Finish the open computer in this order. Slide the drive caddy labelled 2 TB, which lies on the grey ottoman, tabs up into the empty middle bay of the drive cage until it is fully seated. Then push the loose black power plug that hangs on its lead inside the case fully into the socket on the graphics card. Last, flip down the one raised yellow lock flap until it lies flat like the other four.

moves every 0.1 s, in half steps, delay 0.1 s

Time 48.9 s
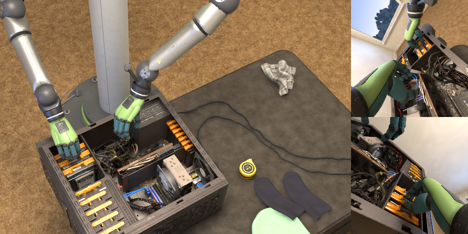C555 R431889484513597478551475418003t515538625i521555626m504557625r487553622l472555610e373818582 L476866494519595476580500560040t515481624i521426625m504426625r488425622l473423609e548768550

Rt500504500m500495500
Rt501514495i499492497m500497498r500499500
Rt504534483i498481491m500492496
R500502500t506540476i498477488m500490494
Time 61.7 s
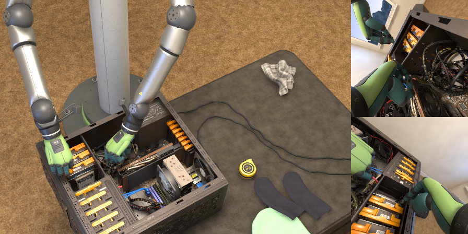C555 R429881464504600498545496411000t511548620i523547625m503555627r487551622l473553610e385807561 L469896478521594472585496552000t518464607i519444609m507455563r490457556l478458551e511783546

L524464453498496488500
L522462453497496491500
L522462453498498489500
L519462455498498489500
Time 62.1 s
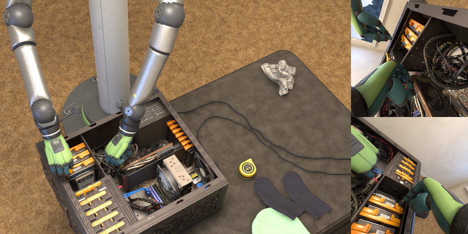C555 R429881464504600498545496411000t511548620i523547625m503555627r487551622l473553610e385807561 L470895477528592474584489553000t518464607i519444609m507455563r490457556l478458551e507782545

hold
hold
Li507530473
hold
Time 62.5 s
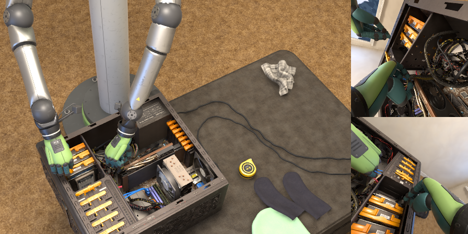C555 R429881464504600498545496411000t511548620i523547625m503555627r487551622l473553610e385807561 L471896476532591475583485553000t518464607i519444609m507455563r490457556l478458551e505783545

hold
hold
hold
hold
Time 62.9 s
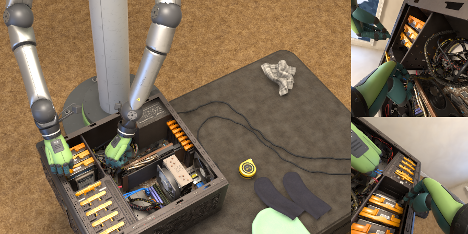C555 R429881464504600498545496411000t511548620i523547625m503555627r487551622l473553610e385807561 L471896476532591475583485553000t518464607i519444609m507455563r490457556l478458551e505783545

hold
hold
hold
Ri501503501
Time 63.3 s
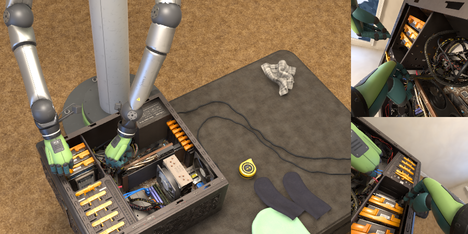C555 R429881464504600498545496411000t511548620i523547625m503555627r487551622l473553610e385807561 L471895476532591475583485553000t518464607i519444609m507455563r490457556l478458551e505783545

hold
hold
hold
Rm501497499
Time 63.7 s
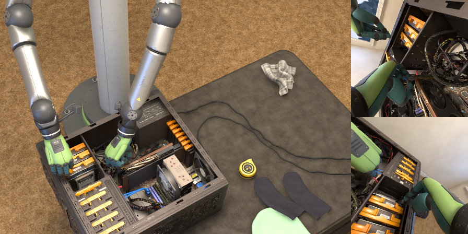C555 R429881464504600498545496411000t511549620i523547625m503555627r487551622l473553610e385807561 L471895475532591475583485553000t518464607i519444609m507455563r490457556l478458551e505782545

hold
hold
hold
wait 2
L518462464497498495500
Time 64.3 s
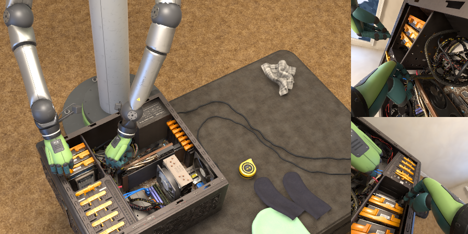C555 R429881464504600498545496411000t511548620i523547625m504555627r487551622l473553610e385807561 L471895475532591475583485553000t518464607i519444609m507455563r490457556l478458551e505782545

L521460459497500491500
L521456457498500489500
L522454453498500489500
L522452451496500489500
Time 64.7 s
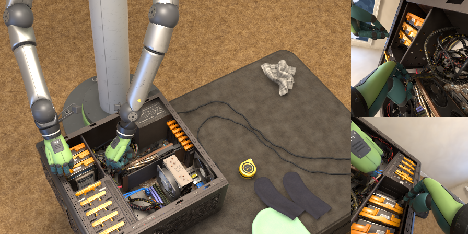C555 R429881464504600498545496411000t511548620i523547625m504555627r487551622l473553610e385807561 L472896475538589475583480552000t518464607i519444609m507455563r490457556l478458551e502784546

L524450449496500489500
Rt501497500 Lt505470475
hold
hold
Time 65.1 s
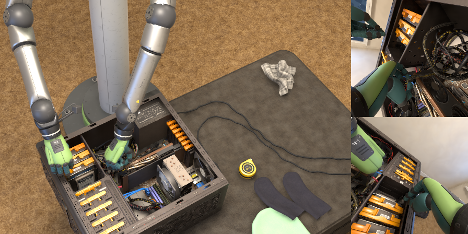C555 R429881464504600498545496411000t512548620i523547625m504555627r487551622l473553610e385807561 L472896474542587475582474551000t518464607i519444609m507455563r490457556l478458551e500785547

hold
hold
hold
hold
Rt501499501
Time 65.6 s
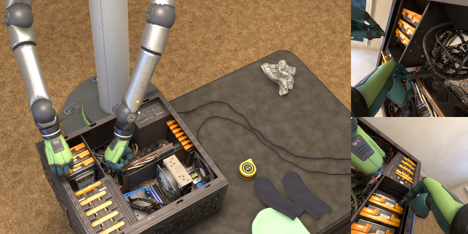C555 R429881464504600498545496411000t512547620i523547625m504554627r487551622l473553610e385807561 L472896474542587475582474551000t518464607i519444609m507455563r490457556l478458551e500785547

hold
hold
hold
hold
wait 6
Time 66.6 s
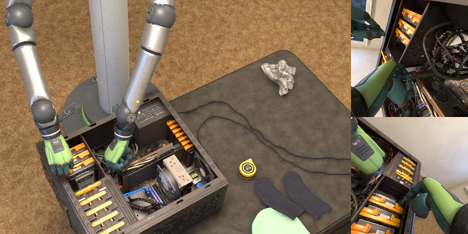C555 R429881464504600498545496411000t512547620i523548625m504554627r487551622l473553610e385807561 L472896474542587475582474551000t518464607i519444609m507455563r490457556l478458551e500785547

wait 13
Rm500498498
hold
Ri500502501
hold
hold
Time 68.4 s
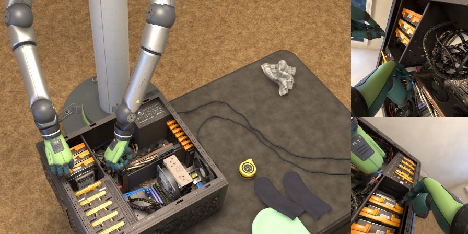C555 R429881464504600498545496411000t512548620i523548625m504555626r487551622l473553610e385807561 L472896474542587475582474551000t518464607i519444609m507455563r490457556l478458551e500785547

Ri501501500
hold
hold
hold
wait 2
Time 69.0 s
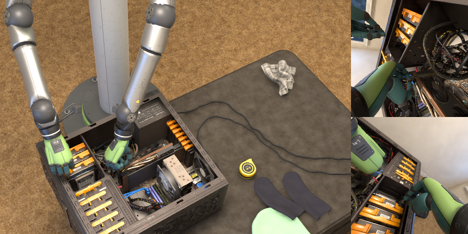C555 R429881464504600498545496411000t512547620i523549625m504554626r487551622l473553610e385807561 L472896474542587475582474551000t518464607i519444609m507455563r490457556l478458551e500785547

Ri499500500
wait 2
R498500498496498497500
R495502493489498494500
R491502491483496491500
R490500488480494489500
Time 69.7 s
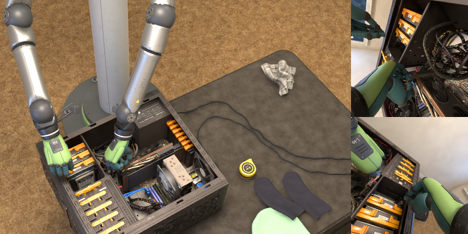C555 R428881463508599491546488412000t512547620i523549625m504554626r487551622l473553610e383808562 L472896474542587475582474551000t518464607i519444609m507455563r490457556l478458551e500785547

R490502486478494486500
R490502486476494486500
R488502486478496488500
R488502486480496489500
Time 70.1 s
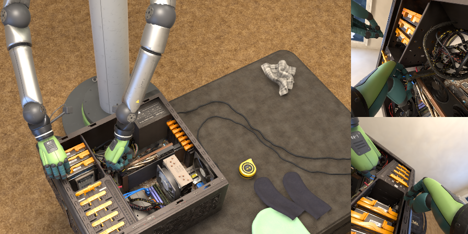C555 R426882459518595475547469417000t512547620i523549625m504554626r487551622l473553610e382809563 L472896474542587475582474551000t518464607i519444609m507455563r490457556l478458551e500785547

R492502489483496489500
R495502491485496492500
R497500493486498496500m500497499
R499500496490498496500
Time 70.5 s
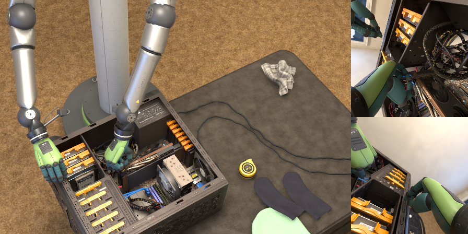C555 R425882456525590464547456423000t512547620i523549625m504554626r487551622l473553610e387810564 L472896474542587475582474551000t518464607i519444609m507455563r490457556l478458551e500785547

hold
hold
hold
L516452462495496503500e525470482
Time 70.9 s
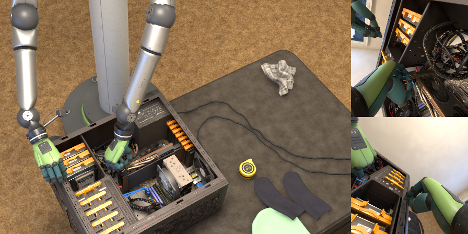C555 R425882456526589463547455424000t512547620i523549625m504554626r487551622l473553610e388810564 L472896474542587475582474551000t518464607i519444609m507455563r490457556l478458551e500785547

L511456471495496507500e531466481
L507460483496496510500e536464479
L502466490498496512500e539470484
L499472496498496512500e546482491
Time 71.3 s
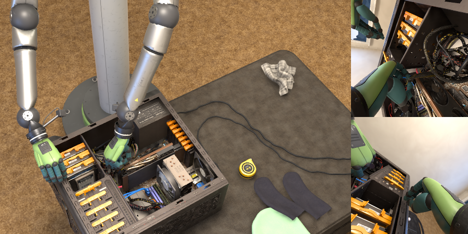C555 R425882456526589463547455424000t512547620i523549625m504554626r487551622l473553610e388810564 L471895475538589474583480552000t518464607i519444609m507455563r490457556l478458551e505784546

L495476503498496514500e553494498
L492480509497498518500e562506508
L488484510495498521500e560516516
L489486508495498521500e552520518
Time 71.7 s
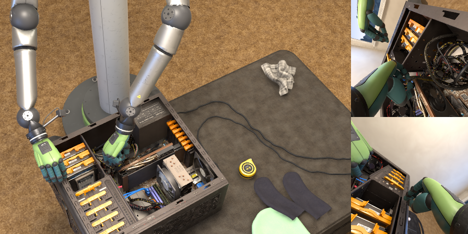C555 R425882456526589463547455424000t512547620i523549625m504554626r487551622l473553610e388810564 L468893478528592471584491554000t518464607i519444609m507455563r490457556l478458551e516787548

Rt500499501 L493488503495500519500
hold
hold
Lt505471476
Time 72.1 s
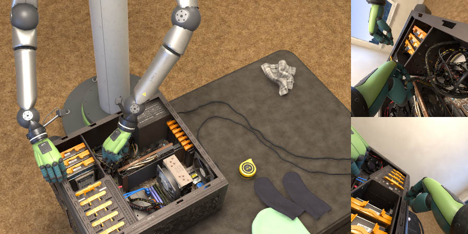C555 R424882456526589463547455424000t512547620i523549625m504554626r487551622l473553610e388810564 L467893478521593469584499554000t518464607i519444609m507455563r490457556l478458551e520790551

L501490496500498502500
R500500500
hold
L499492496
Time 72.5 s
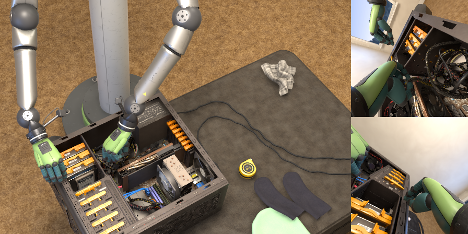C555 R424882456526589463547455424000t512547620i523549625m504554626r487551622l473553610e388810563 L467893478520593469584500555000t518464607i519444609m507455563r490457556l478458551e521791552

L498498500
Ri499499500 L497504506i507530474
Rm500498499 L497504506t503476482i505525481m500500502r500500502l500501501
Lt501489493i502510493m500500506r500503503l500501503
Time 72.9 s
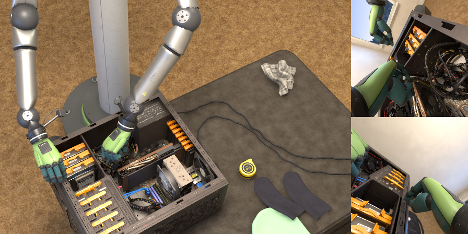C555 R424882456526589463547455424000t511547620i523549625m504554626r487551622l473553610e388809563 L466893479520593469584500555000t518464606i519444608m507455563r490457556l478458551e521792552

Lt500501500i500497499m500503508r500502506l501503506
Lt500503501i499495500m500501508l501501505
Lt499503501i498495500m500500506r500500503
Lt499503500i498496500r500500502l500500502
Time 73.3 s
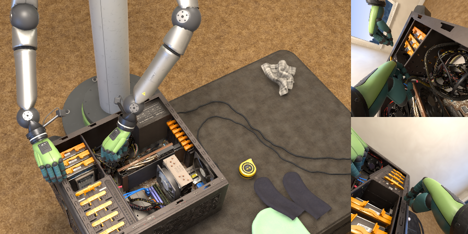C555 R424882456526589463547455424000t511547621i522549625m503554626r487551622l473553610e388809563 L466893479520593469584500555003t518466607i518439608m507457573r490459562l479460557e521792552

Rt501499500 Lt499505500i498494500r500500502l500500502
Lt500504500i499494500r500500502
Ri500499500 Li499495500r500500502l500500502
Lt500503500i499495500r500500502
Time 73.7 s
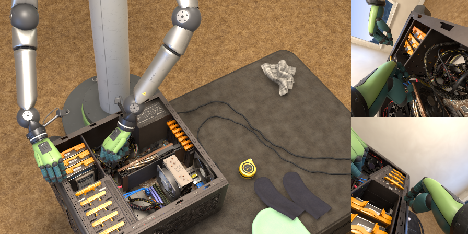C555 R424882456526589463547455424000t511547620i522548625m503554626r487551622l473553610e388809563 L466893479520593469584500555011t517471606i517433607m507456574r490459565l478461559e521792552

Lt500504500i499495500
Li499496500
hold
L500498500
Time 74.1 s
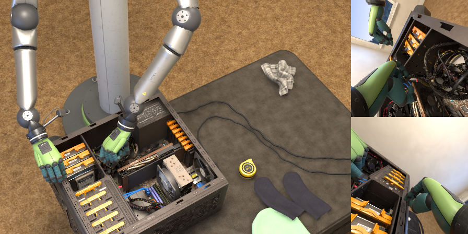C555 R424882456526589463547455424000t511546620i523548625m503554626r487551622l473553610e388810563 L466893479520593469584500555017t517474606i517428607m507456574r490459566l478461560e521792552

L499492506499500504500i499500500
L500480510497500508500i500501500
L504472513492500511500i500502500
L504468513488500514500i500503500
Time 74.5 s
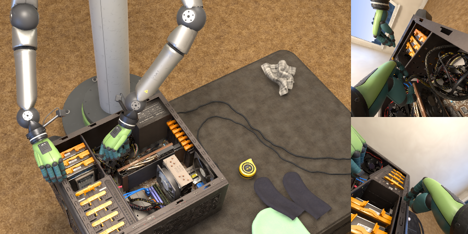C555 R424882456526589463547455424000t511546620i522548625m503554626r487551622l473553610e388810563 L466889481516593466584506555017t517475606i517429608m507456574r490459566l478461560e528793555

L506472513488500514500
L507476509490500513500
L505482505490500511500i500501500
L505488505492500509500
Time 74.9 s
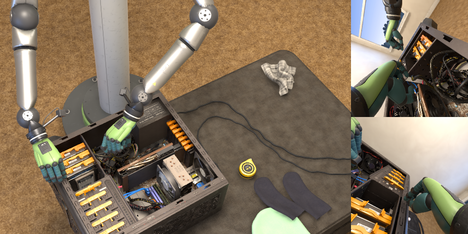C555 R424882456526589463547455424000t511546620i523548625m503554626r487551622l473553610e388810563 L468884482507591458582518554016t517475606i517431608m507456574r490459566l478461560e537799564

hold
Ri501501500 L502498500
hold
L500500500
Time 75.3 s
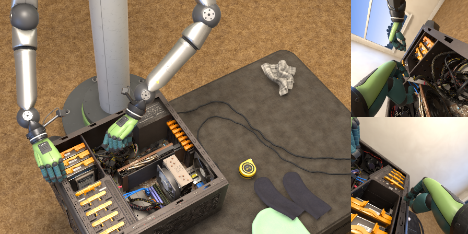C555 R424882456526589463547455424000t511546620i523547624m504554626r487551622l473553610e388810563 L468883483505590457582521554016t517475606i517432608m507456574r490459566l478461560e539800566

hold
hold
L496502497491506507500
L493506493482514513500
L493510493477518515500
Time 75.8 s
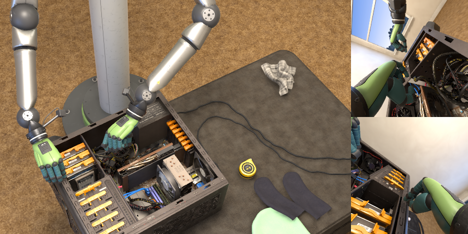C555 R424882456526589463547455424000t511546620i523546624m504554626r487551622l473553610e388810563 L467883482499587451583528548016t517475606i517432608m507456574r490459566l478461560e537804570

L493510491475518516500
Rt500499500 L492514489475516516500
L492516487480514513500
L490516486487508508500
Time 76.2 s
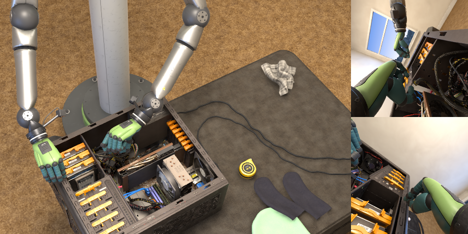C555 R424882456526589463547455424000t511546620i523546624m504554626r487551622l473553610e388810563 L465886479483577439584544531016t517475606i517432608m507456574r490459566l478461560e528813576

L492514489
L495508495
hold
L500500498
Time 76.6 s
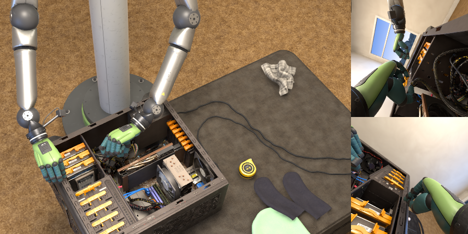C555 R424882456526589463547455424000t511545620i523546624m504554626r487551622l473553610e388810563 L464888477481575437584545529016t517475606i517432608m507456574r490459566l478461560e523814575

hold
Rt501500500
hold
L499504496t500497499i500503499m500500499r500500499l501500499
L497510491t500499500i500501500m499500500r500501500l501500500
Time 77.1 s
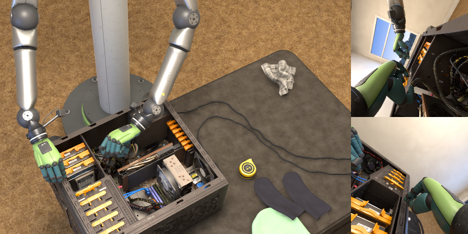C555 R424882456526589463547455424000t511546620i523546624m504554626r487551622l473553610e388809563 L464888477482575437584545530016t517474606i517432608m507456574r490459566l478461560e522813575

L494512489t500497499i500503499m500500499r500500499l500500499
L493512491t500501501i500499501m500500501r500500501l500500501
L495512491
L495510493
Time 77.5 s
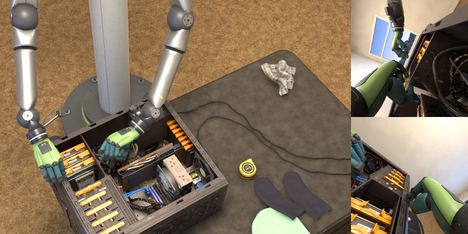C555 R424882456526589463547455424000t511546620i523546624m504554626r487551622l473553610e388810563 L463891475481575437584545530013t517473606i517433608m506456574r490460566l479461560e515812572

hold
L500502500l500500499
Lm500500499
hold
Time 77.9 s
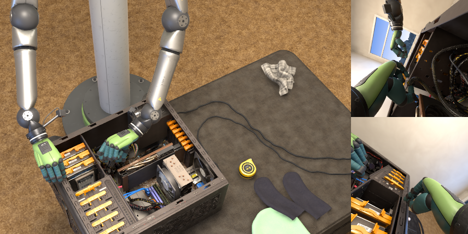C555 R425882456526589463547455424000t511546620i523546624m504554626r487551622l473553610e388810563 L462892474481575437584545530015t517474607i517432608m506456575r490460566l479461560e513812571

Lt500499500i500501500
L502502500t500496498i500504498r500500499
L504502501t500498500i500503500
Lt500496500i500505500
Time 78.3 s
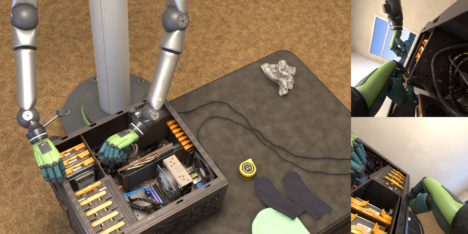C555 R424882456526589463547455424000t511546620i523546624m504554626r487551622l473553610e388810563 L462892474481575437584545530011t517472606i518435607m506456574r490460566l479461559e513812571

Li500504501
Lt500497500i500505500
Lt500497500i501505500
Lt500499500i501505500
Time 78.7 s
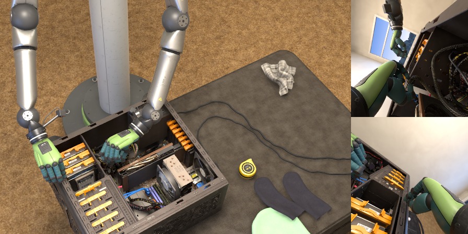C555 R424882456526589463547455424000t511546620i523546624m504554626r487551622l473553610e388810563 L463892474481575437584545530006t517469607i518439609m506456574r490460566l479461559e513812571

Lt501498498i501504498
Lt501489495i502511494m500500498r500500498l500500498
Lt502482491i503517489m500500497r500500497
Lt502482490m500500497r500500497l501499497
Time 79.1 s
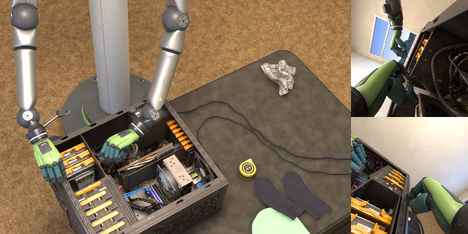C555 R424882456526589463547455424000t511546620i523546624m504554626r487551622l473553610e388810563 L463892475481575437584545530006t518469607i519440609m506456572r490460564l478461558e513812571

Lt502482490m500500497r500500497
Li503518488m500500497r500500497l501499498
Lm500500497r500500497l500500498
Lm500500497r500500497l500500498
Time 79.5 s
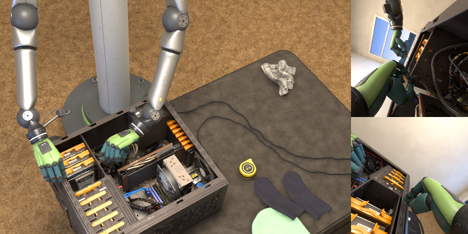C555 R424882456526589463547455424000t511546620i523546624m504554626r487551622l473553610e388810563 L463892474481575437584545530005t518469607i518440609m506456568r490460560l479460555e513812571

hold
Lt502481489m500500497r500499497l500499498
hold
L500502500
Lm500499498r499499499l500499498
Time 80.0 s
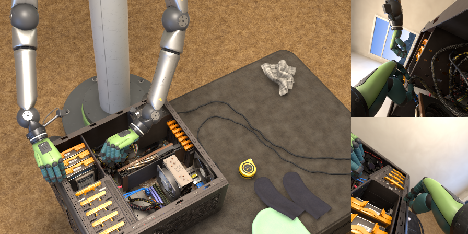C555 R424882456526589463547455424000t511546620i523546624m504554626r487551622l473553610e388810563 L463892475481575437584545529005t518469607i518440609m506456565r490459557l478459552e513812571

hold
hold
L502502500505496495500r500498499
L504502499508494489500
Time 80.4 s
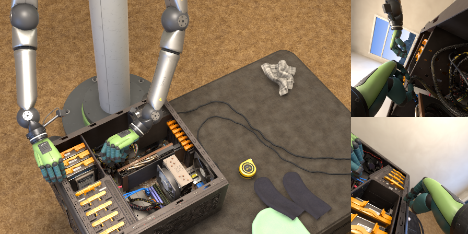C555 R424882456526589463547455424000t511546620i523546624m504554626r487551622l473553610e388810563 L463892474483577438584544531006t518469607i518440609m506455563r490458556l478458551e514812571

L506502501508492487500
L506500499510490485500
L508502499510490485500
L507502497510490485500
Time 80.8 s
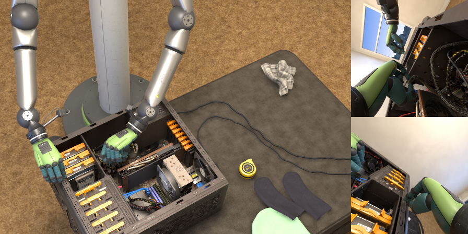C555 R424882456526589463547455424000t511546620i523546624m504554626r487551622l473553610e388810563 L465893474496582443586532540006t518469607i518440609m506455563r490457556l478458550e520811571

L507502495510490485500
L507502495512490486500
L507502497512490486500
L509502495510490485500
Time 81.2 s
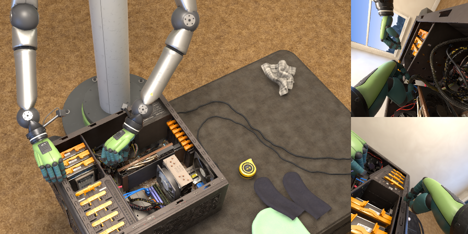C555 R424882456526589463547455424000t511546620i523546624m504554626r487551622l473553610e388810563 L466893474508586450585519548006t518469607i518440609m506455563r490457556l478458550e522806565

L509502495510492485500
L509502495510492485500
L511502496511490483500
L509502495511490483500
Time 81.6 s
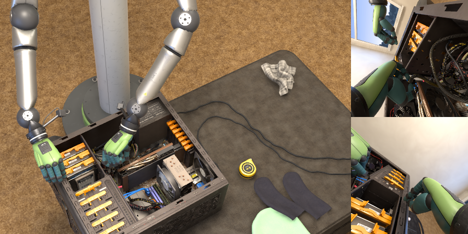C555 R424882456526589463547455424000t511546620i523546624m504554626r487551622l473553610e388809563 L468894473523588459583504556006t519469608i518440609m506455563r490457556l478458550e520798557

L507502495510492487500
L507502495508494489500
L507500497
hold
